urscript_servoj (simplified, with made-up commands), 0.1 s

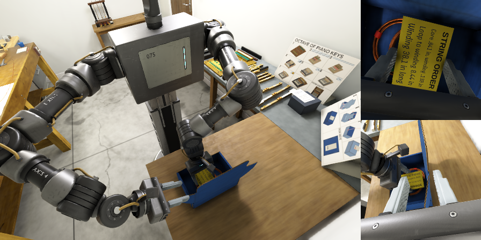R joints 91 50 -110 97 -19 35 -115, 549 -167 1085, 0 87 -50, 100 -2 -2, 41. L joints 84 -14 -119 87 -70 -20 11, 469 -32 887, 29 8 -95, -2 -100 -9, 75. Torso joints 839. Base. Camera 752 -210 1632, -64 24 -73, 44 89 -10
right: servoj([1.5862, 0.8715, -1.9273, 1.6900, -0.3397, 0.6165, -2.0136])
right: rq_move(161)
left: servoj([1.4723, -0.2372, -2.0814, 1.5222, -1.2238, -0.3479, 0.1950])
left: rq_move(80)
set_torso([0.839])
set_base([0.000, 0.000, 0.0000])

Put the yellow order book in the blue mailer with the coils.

left: servoj([1.4342, -0.2651, -2.1133, 1.4562, -1.2177, -0.3520, 0.1676])
left: rq_move(97)
set_base([0.000, 0.000, 0.0003])
